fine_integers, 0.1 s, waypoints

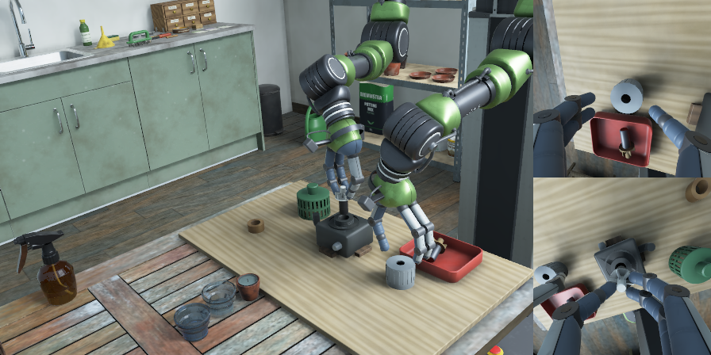R 599 -5 902, 0 0 -100, -28 -96 0, 14, tips 0 -16 145, 12 18 147, -12 12 147. L 636 165 844, 3 22 -97, -9 -97 -23, 74, tips 0 46 145, 12 -45 147, -12 -45 147. Camera 1341 673 1381, -57 -72 -40, -75 65 -10
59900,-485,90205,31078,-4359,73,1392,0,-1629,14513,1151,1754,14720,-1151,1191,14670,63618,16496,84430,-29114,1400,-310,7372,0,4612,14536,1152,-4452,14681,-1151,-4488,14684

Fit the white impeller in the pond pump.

59948,-481,90210,31090,-4372,55,81,0,-711,14120,1152,813,14374,-1151,423,14336,64154,16358,84301,-29129,1435,-325,7520,0,4651,14515,1152,-4489,14682,-1151,-4541,14688
